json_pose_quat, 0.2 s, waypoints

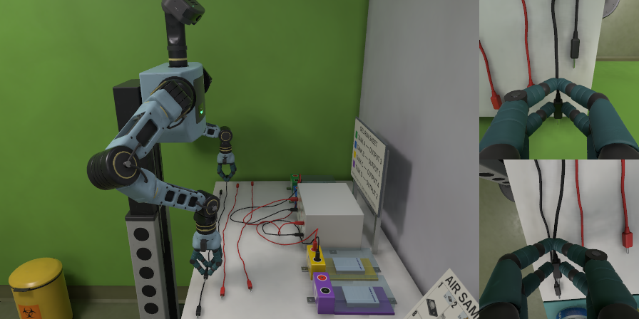R 160 -300 61, 0 0 -100, 100 -9 0, 0, tips 19 -11 129, 19 -2 129, -19 7 130, -19 -15 130. L 153 418 61, -1 1 -100, -100 0 1, 0, tips 19 2 130, 19 -7 131, -19 -12 130, -19 10 131. Base. Camera 323 -1250 763, -6 94 -34, 100 5 -2
{"right": {"position": [0.160, -0.300, 0.061], "rotation": [0.001, 0.740, 0.673, 0.002], "gripper": 0.000, "thumb": [0.019, -0.011, 0.129], "index": [0.019, -0.002, 0.129], "middle": [-0.019, 0.007, 0.130], "ring": [-0.019, -0.015, 0.130]}, "left": {"position": [0.153, 0.418, 0.061], "rotation": [0.000, -0.708, 0.706, 0.004], "gripper": 0.000, "thumb": [0.019, 0.002, 0.130], "index": [0.019, -0.007, 0.131], "middle": [-0.019, -0.012, 0.130], "ring": [-0.019, 0.010, 0.131]}, "base": [0.000, 0.000, 0.000]}

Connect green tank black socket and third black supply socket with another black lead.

{"right": {"position": [0.163, -0.297, 0.064], "rotation": [0.001, 0.735, 0.678, 0.002], "gripper": 0.001, "thumb": [0.019, 0.018, 0.110], "index": [0.019, -0.038, 0.091], "middle": [-0.019, -0.034, 0.092], "ring": [-0.019, 0.028, 0.096]}, "left": {"position": [0.157, 0.418, 0.064], "rotation": [0.004, -0.713, 0.701, -0.001], "thumb": [0.019, -0.028, 0.106], "index": [0.019, 0.037, 0.090], "middle": [-0.019, 0.032, 0.093], "ring": [-0.019, -0.035, 0.092]}}
